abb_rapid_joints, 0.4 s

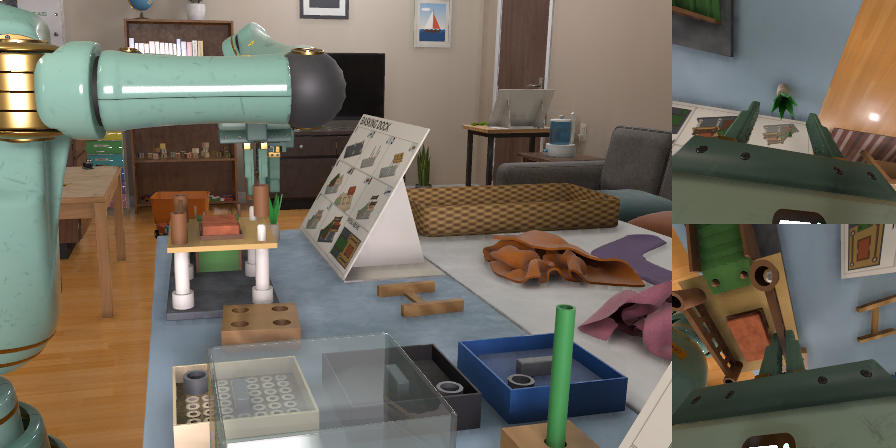R joints 103 25 -80 109 -131 124 -30, 458 -69 178, 1 -1 -100, 94 -33 1, 7. L joints 109 32 -101 65 129 -102 44, 642 253 125, 0 1 -100, 34 94 0, 66. Torso joints 221. Base. Camera -1 -1081 360, 50 84 -21, 86 -51 0
T_ROB_R: MoveAbsJ [102.8,24.8,-80.4,109.1,-131.4,124.0,-29.6], vmax, fine, tool0;
T_ROB_R: g_MoveTo 6.8;
T_ROB_L: MoveAbsJ [108.7,31.5,-101.2,64.6,129.1,-101.9,43.9], vmax, fine, tool0;
T_ROB_L: g_MoveTo 65.6;
Set_torso [221.2];
Set_base [0.0,0.0,0.0];

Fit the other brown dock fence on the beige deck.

T_ROB_R: MoveAbsJ [100.8,25.4,-80.7,109.4,-132.0,122.2,-29.1], vmax, fine, tool0;
T_ROB_R: g_MoveTo 0.0;
T_ROB_L: MoveAbsJ [108.7,31.6,-101.2,64.7,129.1,-101.9,43.9], vmax, fine, tool0;
Set_base [0.1,0.1,0.0];
